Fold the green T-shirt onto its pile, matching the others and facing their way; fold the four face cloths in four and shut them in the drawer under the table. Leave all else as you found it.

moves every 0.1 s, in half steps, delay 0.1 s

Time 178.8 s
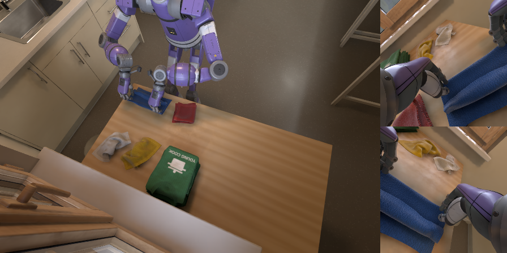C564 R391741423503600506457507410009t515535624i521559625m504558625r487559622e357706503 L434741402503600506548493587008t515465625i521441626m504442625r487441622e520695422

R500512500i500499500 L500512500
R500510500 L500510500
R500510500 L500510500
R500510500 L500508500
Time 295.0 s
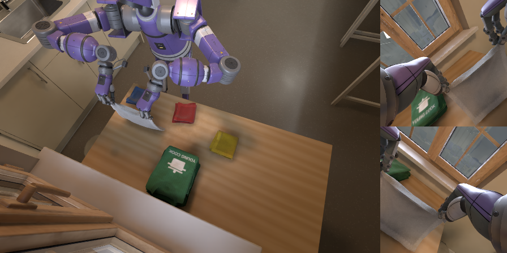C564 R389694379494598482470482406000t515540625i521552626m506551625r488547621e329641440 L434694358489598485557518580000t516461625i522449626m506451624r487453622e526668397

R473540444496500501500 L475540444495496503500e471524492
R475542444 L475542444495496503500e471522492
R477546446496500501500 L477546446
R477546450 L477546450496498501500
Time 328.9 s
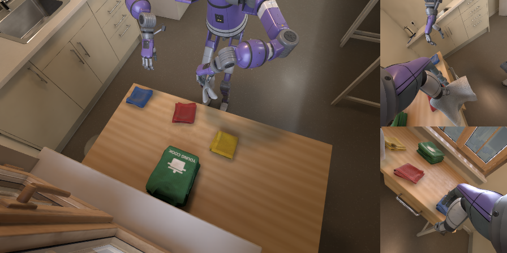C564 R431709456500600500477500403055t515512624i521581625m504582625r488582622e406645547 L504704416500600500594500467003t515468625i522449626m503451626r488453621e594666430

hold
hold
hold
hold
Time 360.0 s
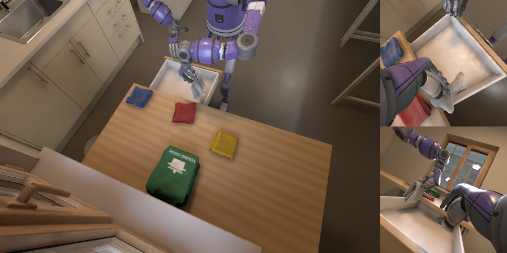C564 R461736497507570429491429430023t515528624i521566625m504566625r487566621e412668570 L488729440553582478575442468002t515469625i521450625m503452625r488453621e551666430

hold
hold
hold
hold
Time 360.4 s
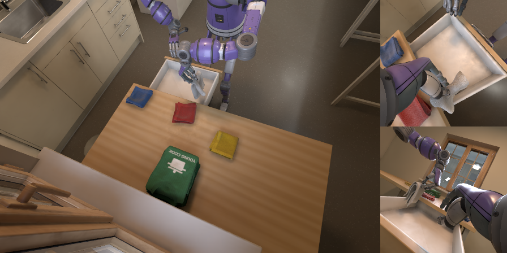C564 R461736497507570429491429430023t515528624i521566625m504566625r487566621e412668570 L488729440553582478576443468002t515469625i521450625m503452625r488453621e552666430

hold
hold
hold
hold
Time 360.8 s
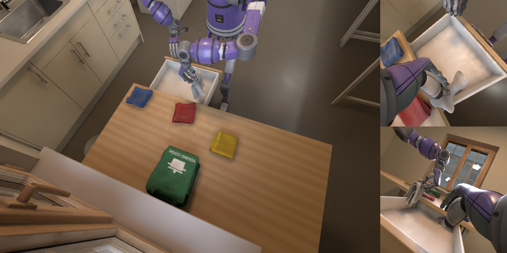C564 R461736497507570429491429430023t515528624i521566625m504566625r487566621e412668570 L488729440553582478576443468002t515469625i521450625m503452625r488453621e552666430

hold
hold
hold
hold
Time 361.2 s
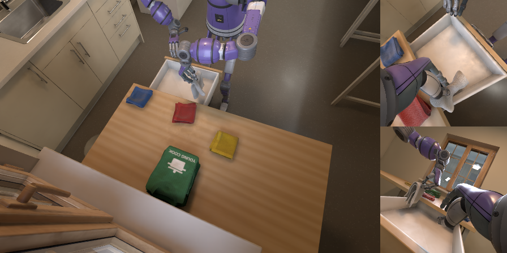C564 R461736497507570429491429430023t515528624i521566625m504566625r487566621e412668570 L488729440553582478576443468002t515469625i521450625m503452625r488453621e552666430

hold
hold
hold
hold
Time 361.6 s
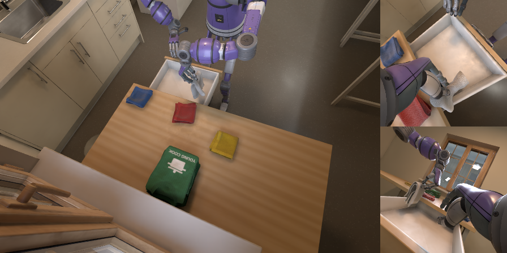C564 R461736497507570429491429430023t515528624i521566625m504566625r487566621e412668570 L488729440553582478576443468002t515469625i521450625m503452625r488453621e552666430

hold
hold
hold
hold
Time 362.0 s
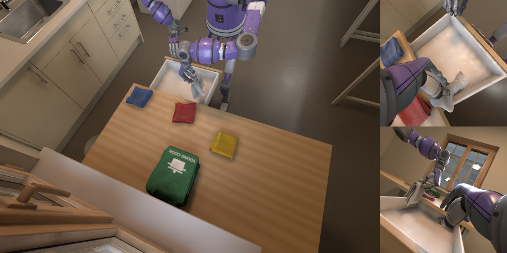C564 R461736497507570429491429430023t515528624i521566625m504566625r487566621e412668570 L488729440553582478576443468002t515469625i521450625m503452625r488453621e552666430

hold
hold
hold
hold
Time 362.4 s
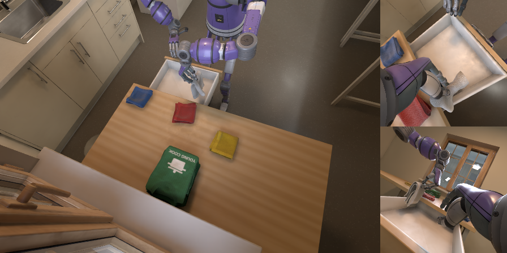C564 R461736497507570429491429430023t515528624i521566625m504566625r487566621e412668570 L488729440553582478576443468002t515469625i521450625m503452625r488453621e552666430

L509534491
L519566482
L523574479
L517562482
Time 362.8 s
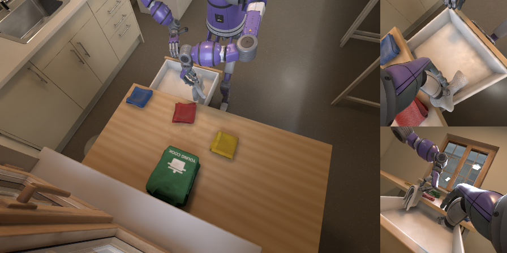C564 R461736497507570429491429430023t515528624i521566625m504566625r487566621e412668570 L490738438553582478576443468002t515469625i521450625m503452625r488453621e554672431

L503550490
L493544495
L480538501
L469536506
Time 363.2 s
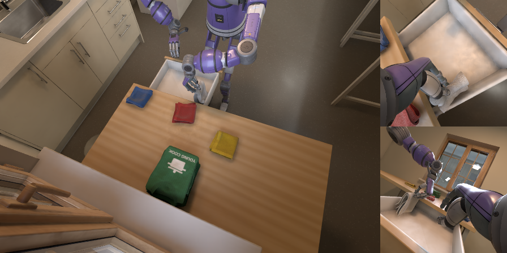C564 R461736497507570429491429430023t515528624i521566625m504566625r487566621e412668570 L491748436553582478576443468002t515469625i521450625m503452625r488453621e554676432

L462536509e457514518
L458534510
L456534512
L456536512
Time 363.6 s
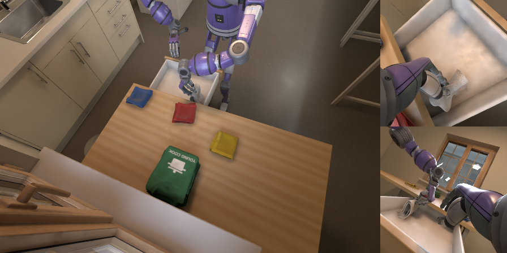C564 R461736497507570429491429430023t515528624i521566625m504566625r487566621e412668570 L482756438553582478575443468002t515469625i521450625m503452625r488453621e542681438

L458538512
L460536511
L462536511e460532543
L464536509e463536547
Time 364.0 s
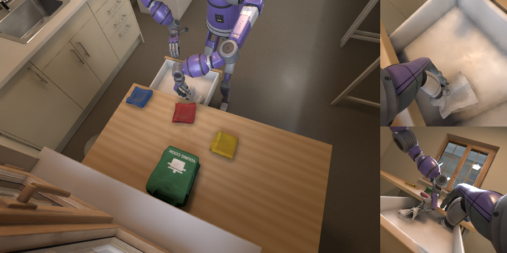C564 R461736497507570429491429430023t515528624i521566625m504566625r487566621e412668570 L473764440553582478575443468002t515469625i521450625m503452625r488453621e532687446

L473534508e468530544
L481530507
L489518505
hold
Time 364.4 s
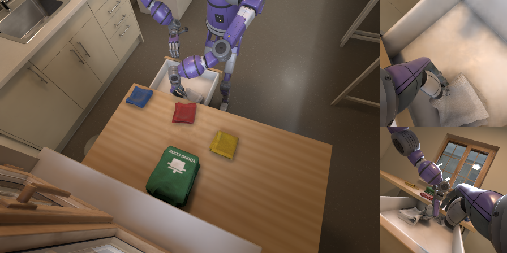C564 R461736497507570429491429430023t515528624i521566625m504566625r487566621e412668570 L468771442553582478575443468002t515469625i521450625m503452625r488453621e526691454

hold
hold
Lt506455477i497525487m502511493r500498501
Lt503474490i499508496m501498498r499490501
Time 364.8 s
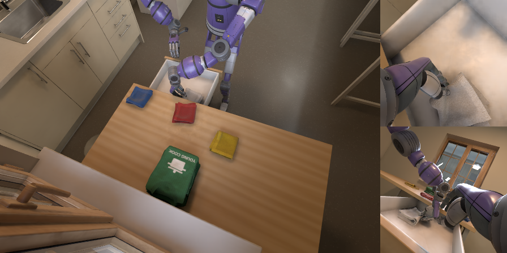C564 R461736497507570429491429430023t515528624i521566625m504566625r487566621e412668570 L467772442553582477576443468002t515469625i521450626m503452625r488453622e526691453

Lt500498498i500488500m501486500r499483501
Lt500507499i500482500m500484500r500482500
Lt500510500i499480499m500482500r501488499
Li499488499r501493499
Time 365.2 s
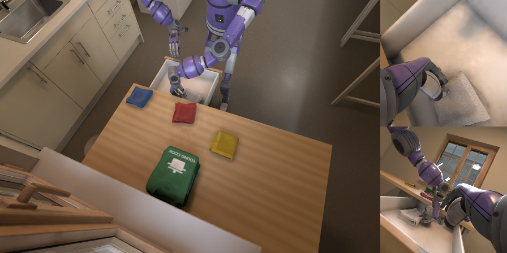C564 R461736497507570429491429430023t515528624i521566625m504566625r487566621e412668570 L467771442553582477576443468024t515473624i521433626m504434625r487433622e526691453

Lt500503500i500497499m500496500
Li500502500
Lt500499500
Lm500501500
Li500501500
L498498502
L494494503
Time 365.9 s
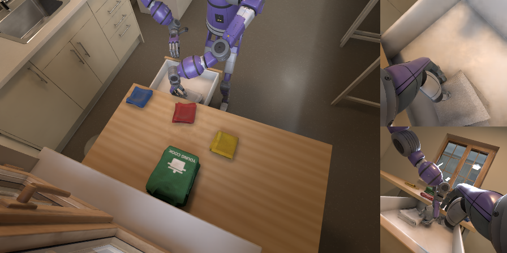C564 R461736497507570429491429430023t515528624i521566625m504566625r487566621e412668570 L467771442553582477576443468030t515476624i521430625m504431625r488430621e526691454

L489492505
L485488508502500502500
L482482512503500505500
L484470512505500511500
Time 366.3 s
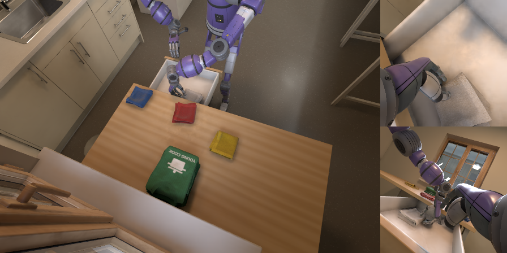C564 R461736497507570429491429430023t515528624i521566625m504566625r487566621e412668570 L464769443552583478576444468030t515475624i521431625m504431625r488430621e525690454

L494454511507498519500
L509442505511494526500
L527434496512494528500
L536430491512496528500
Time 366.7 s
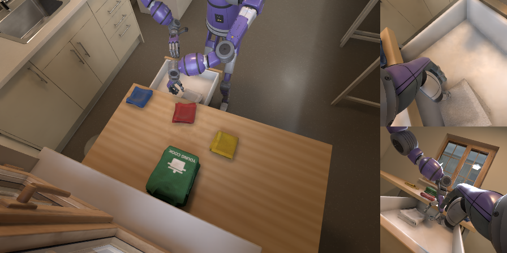C564 R461736497507570429491429430023t515528624i521566625m504566625r487566621e412668570 L463761445541590483583456467029t515475624i521431625m504431625r488430621e534689446

L540428489511496526500e595488453
L541436483511494524500e590488464
L544446472511494524500e586490474
L545454464509494521500
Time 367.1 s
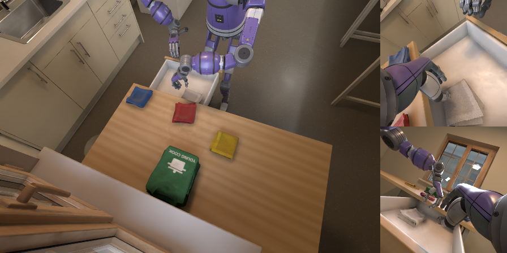C564 R461736497507570429491429430023t515528624i521566625m504566625r487566621e412668570 L471746443522597491591476467029t515475624i521431625m504431625r488430621e555688436

L546456462507494519500
L546456462507494519500
L546454462507494519500
L536466473506496515500
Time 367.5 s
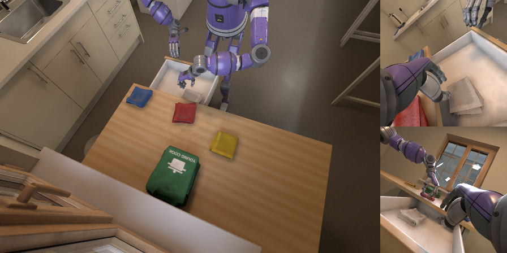C564 R461736497507570429491429430023t515528624i521566625m504566625r487566621e412668570 L481734434505600498596495471029t515475624i521431625m504431625r488430621e576686433

L518484486
hold
hold
hold
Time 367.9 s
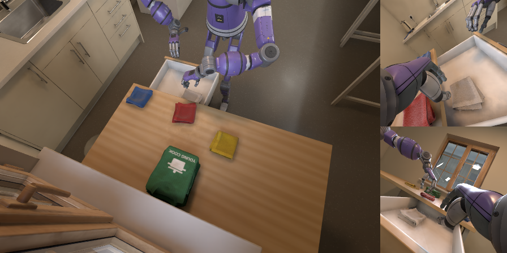C564 R461736497507570429491429430023t515528624i521566625m504566625r487566621e412668570 L485731432499600500596501472029t515475624i521431625m504431625r488430621e580685434

R483490479510492503500t500493500i500506500m500507500r500507500 L503500492500498500500t500506500i500494500m500494500r500494500
R465478461519482509500t500490500i500509500m500510500r500509500 L504498484500498502500
R460474454521478511500r500508500 L505498480501498504500
R462474454521478509500 L504498482501498504500
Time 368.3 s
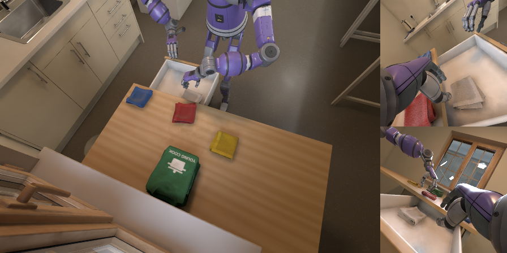C564 R456734492510576436500436424037t515521624i521573625m504574625r487574621e411657573 L485731430499600500596501473040t515480624i521425625m504425625r488425621e581685434

R460472454523478509500 L506498483501498504500
R460474456523480511500 L506498483
R460474454523480511500 L506498483502498502500
R464476457521480509500 L504496484501498504500
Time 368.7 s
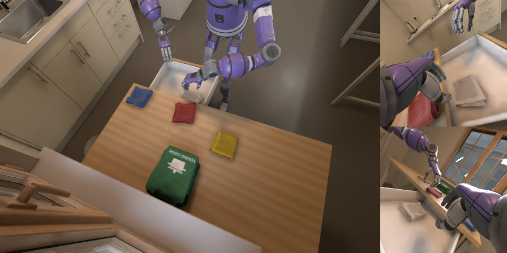C564 R448729483513587451517450415042t515518624i521575625m504576625r487576621e412650576 L486730426496600501597504474041t515481624i521425625m504425625r488424621e582685434

R472480466515484506500 L504498486
R477490477511490508500 L503498490500498502500
R480492483509492505500e498514498 L501498492e504500503
R484490482510490503500 L501500494e502498498
